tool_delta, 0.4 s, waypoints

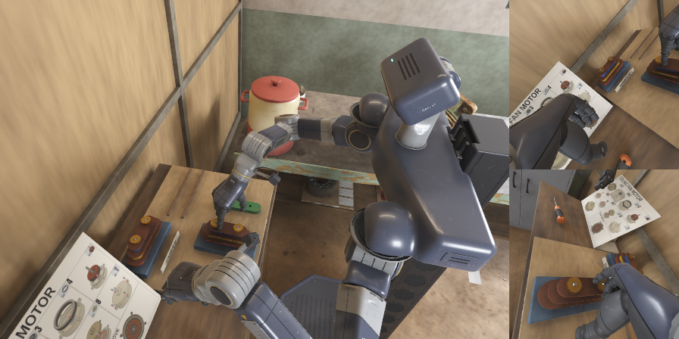R -41 797 628, 0 100 -1, -73 0 -68, 56, tips 15 -4 124, 19 91 127, 6 44 74, -10 40 66, -21 39 60. L -102 697 335, 1 100 0, 86 0 -52, 40, tips 15 -19 124, 21 -74 126, 4 -74 126, -12 -75 122, -27 -76 110. Base. Camera 912, 3 69 73, 100 -4 0

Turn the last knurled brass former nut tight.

R485512500500500501505t500500500i500510497m500500500r500500500l501500500 L500499500500500500501t500501500i500499500m500500500r500500500l500500500 B500500500
